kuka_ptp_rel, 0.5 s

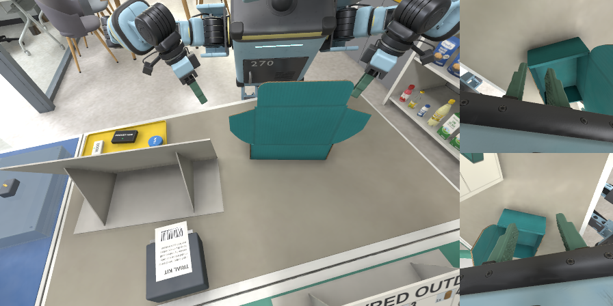R joints 151 65 -93 113 -59 89 -62, 442 -261 185, 3 34 -94, -91 -38 -17, 60. L joints 152 54 -94 114 -59 88 -58, 438 198 180, -1 -25 -97, 87 -48 12, 29. Torso joints 325. Base. Camera 983 -123 587, -62 -8 -78, -4 100 -7

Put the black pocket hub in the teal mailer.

R: PTP_REL {A1 -0.43, A2 -0.02, A3 -0.22, A4 -0.79, A5 -0.15, A6 -0.02, A7 -0.83}
L: PTP_REL {A1 -0.22, A2 -0.79, A3 -0.12, A4 -0.83, A5 -0.06, A6 0.04, A7 -0.10}
SET_base({forward 12.4, left -6.7, turn_left 0.10})
